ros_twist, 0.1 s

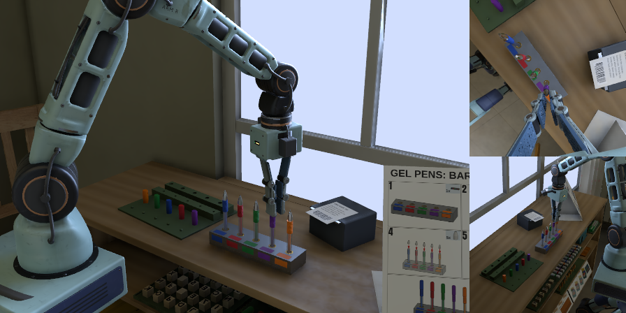R 425 -236 141, 1 0 -100, 91 -42 1, 10. Camera -509 -759 644, 78 52 -34, 56 -83 -1

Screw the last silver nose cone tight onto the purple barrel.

twist: {linear: {x: -0.014, y: 0.014, z: 0.004}, angular: {x: -0.02, y: 0.00, z: -2.21}}
gripper: {position: 0.000}
